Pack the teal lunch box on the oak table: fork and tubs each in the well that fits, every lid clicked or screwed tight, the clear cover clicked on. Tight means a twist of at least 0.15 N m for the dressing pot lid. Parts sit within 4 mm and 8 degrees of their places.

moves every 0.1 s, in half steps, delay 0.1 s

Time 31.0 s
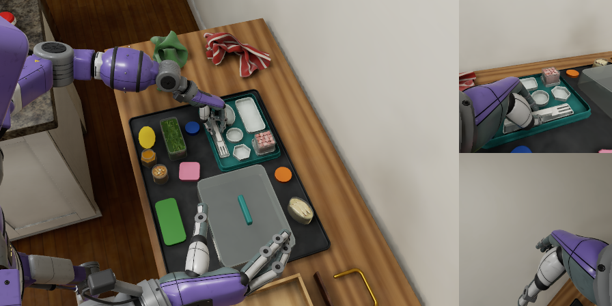C557 R508628304537513592593493464096t515488623i521606624m504606625r487607622e458674214 L498749427517587454407500464002t516465624i516440625m507455562r489457556e394692435

Lt500501500i500498500
Lt500501500
Li500498500
L500502500t500503500i500498500
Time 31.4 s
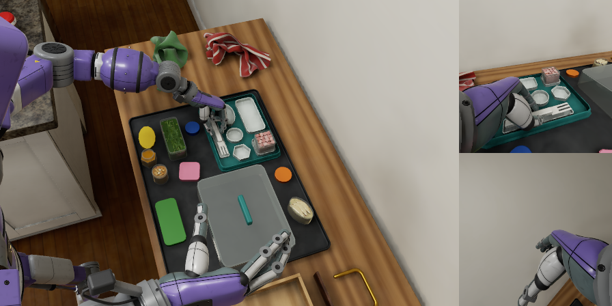C557 R508628304537513592593493464096t515488623i521606624m504606625r487607622e458674214 L498749427518587454407500464005t517466624i516438626m507455562r489457556e395692435

L500494500t499504500
L500488500i499498500
L502488501t499504500
Lt500501500m500500502r500501502
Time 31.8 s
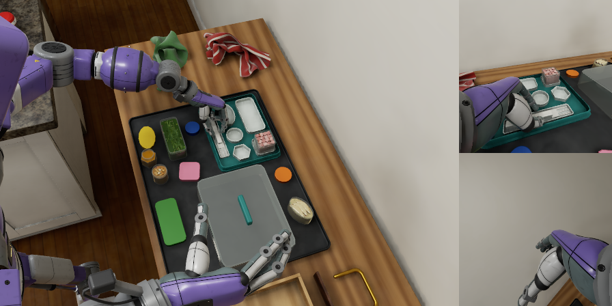C557 R508628304537513592593493464096t515488623i521606624m504606625r487607622e458674214 L498748427517587454407500464009t516470624i515436625m507455562r489457556e394691435

Lt499500500m500503504r501502506
Lm500501507r501503507
L500494500m500500504r500502506
L500468500m500500503r500501505
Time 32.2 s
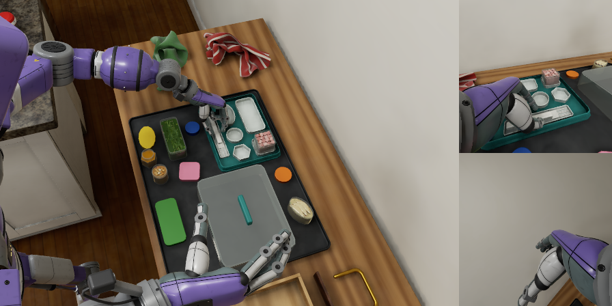C557 R508628304537513592593493464096t515488623i521606624m504606625r487607622e458674214 L499748427517587454407500464009t515470624i515435626m507457566r490459561e394691435

L500440500m499499504r500500503e492468514
L500434500
L498444499m499499504
L500468500m500500502r500500501
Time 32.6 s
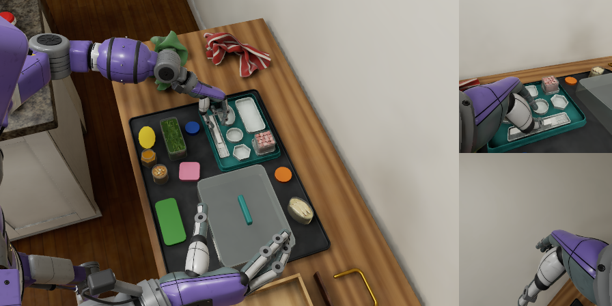C557 R508627304537513592593493464096t515488623i521606624m504606625r487607622e458674214 L499737427518587454407500464010t515470624i515435626m506456572r490460565e393685438

Lm500500502
hold
Lm500500501
hold
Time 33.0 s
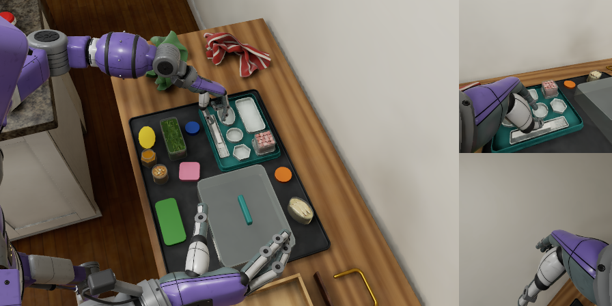C557 R508628304537513592593493464096t515488623i521606624m504606625r487607622e458674214 L499734427517587454407500464009t515470624i515435626m506456574r490460566e393685438

Lt500505501i500494501m500500504
Lt499517503i502481503m499495523
Lt500530502i505470501m498472544
Lt500534499i505470498m499449545
Lt501526496i506477496m500443527
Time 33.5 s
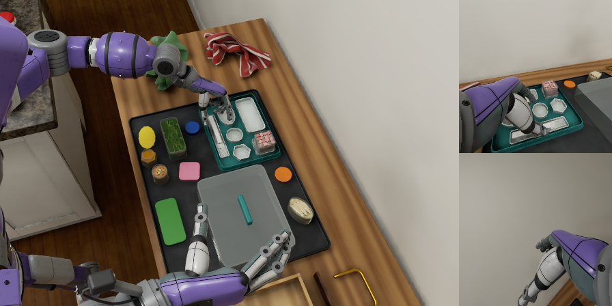C557 R508628304537513592593493464096t515488623i521606624m504606625r487607622e458674214 L499734427517587454407500464050t515492627i518412628m504443609r490460566e393685438

Li505487497m502468508
Lt500506498m502483499
Lm501494499
hold
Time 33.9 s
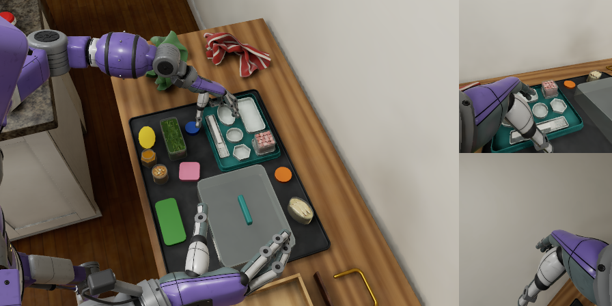C557 R508628304537513592593493464096t515488623i521606624m504606625r487607622e458674214 L499734427517587454407500464096t515512623i524394624m506397625r490460566e393685438

Lm500498500
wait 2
L503500497t500498501i500501500m500501500
L520498478500496500500t500489501i500506501m500507500
L539496455498492499500t500483501i500511501m500512500
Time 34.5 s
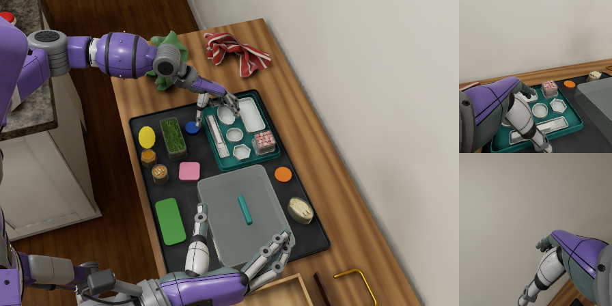C557 R508627304537513592593493464096t515488623i521606624m504606625r487607622e458674214 L500734426518587454407500463096t515509624i524396625m506396625r490460566e394685438

L559494433498488499500i500514500m500512500
L570496420499484497500t500489500i500512500m500512500
L577494414499482497500i500512500m500512500
L577496412499482497500t500493500i500506500m500511500
